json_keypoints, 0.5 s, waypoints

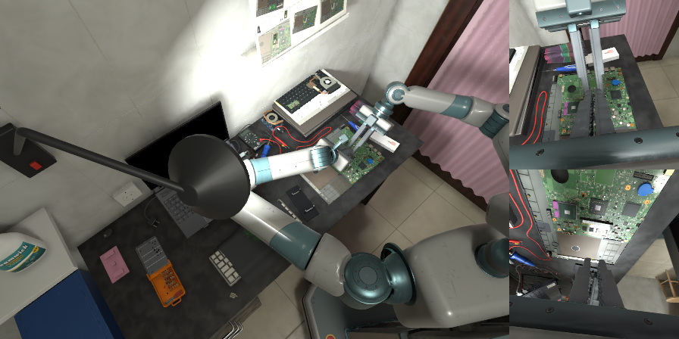R 569 21 123, -31 56 -76, -87 -49 0, 13. L 559 40 137, 37 -67 -64, -87 -48 0, 4. Base. Camera 24 460 1131, 47 -4 -88, -19 -98 -5
{"right": {"points": [607.0, -47.0, 214.4, 583.9, 28.8, 122.7, 554.6, 12.5, 122.7]}, "left": {"points": [514.7, 120.1, 214.0, 548.4, 33.7, 136.9, 569.6, 45.4, 136.8]}, "base": [0.0, 0.0, 0.000]}

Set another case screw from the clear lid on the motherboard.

{"right": {"points": [607.6, -46.3, 214.3, 583.9, 29.2, 122.7, 556.0, 13.5, 122.6]}, "left": {"points": [514.8, 120.1, 214.0, 547.7, 33.3, 136.9, 570.4, 45.8, 136.8]}}
